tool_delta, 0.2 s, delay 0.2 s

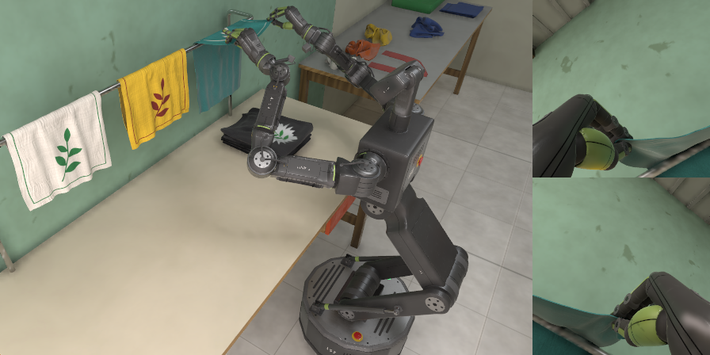R 38 597 1668, -86 26 44, -23 -97 12, 0, tips 14 44 124, 22 51 126, 5 49 127, -12 47 122, -28 49 109. L -93 595 1461, -75 25 61, 19 97 -16, 0, tips 15 -44 124, 22 -52 126, 5 -48 126, -12 -47 121, -28 -88 110. Base. Camera 1968, 2 63 77, 100 -3 0

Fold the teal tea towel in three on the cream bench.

R500500503t505535480i497477489m500488493l500501500 L500500503t505465480i497523489m500512494r500499500l500499500 B481500500
